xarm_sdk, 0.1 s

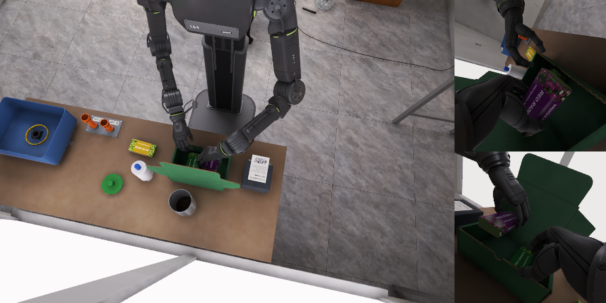R 451 -34 877, 19 37 -91, 96 12 25, 35, tips 12 16 105, 17 63 105, 3 63 105, -11 64 102, -23 66 92. L 522 69 890, 35 0 -94, 0 100 0, 53, tips 12 -6 105, 17 -72 105, 3 -72 105, -11 -72 102, -23 -69 92. Base. Camera 815 193 1935, -32 -6 -94, -20 98 1
right.set_servo_cartesian([451.2, -33.6, 876.6, 164.4, -19.5, 102.3])
right.set_gripper_position(364)
right.move_thumb(12.2, 15.8, 104.6)
right.move_index(17.4, 62.8, 105.4)
right.move_middle(3.4, 63.1, 105.1)
right.move_ring(-10.6, 63.8, 102.3)
right.move_little(-22.9, 65.6, 91.9)
left.set_servo_cartesian([522.4, 69.0, 889.7, 179.9, 20.5, 179.8])
left.set_gripper_position(559)
left.move_thumb(12.4, -6.5, 104.6)
left.move_index(17.1, -71.9, 104.9)
left.move_middle(3.2, -72.3, 105.2)
left.move_ring(-10.6, -72.2, 102.2)
left.move_little(-23.3, -68.8, 91.8)
base.move(0.0, 0.0, 0.0)

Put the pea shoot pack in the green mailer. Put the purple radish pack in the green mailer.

right.set_servo_cartesian([443.9, -34.7, 876.4, 164.9, -21.3, 98.0])
right.move_thumb(12.0, 15.7, 104.6)
right.move_index(17.5, 62.4, 105.4)
right.move_middle(3.3, 63.6, 105.2)
right.move_ring(-10.6, 63.6, 102.3)
right.move_little(-23.2, 65.4, 91.9)
left.set_servo_cartesian([523.3, 65.3, 888.9, 180.0, 20.5, 179.8])
left.set_gripper_position(400)
left.move_thumb(12.7, -18.6, 104.2)
left.move_index(16.7, -64.8, 104.4)
left.move_middle(3.4, -69.1, 104.9)
left.move_ring(-10.5, -70.6, 102.1)
left.move_little(-23.3, -68.7, 91.8)
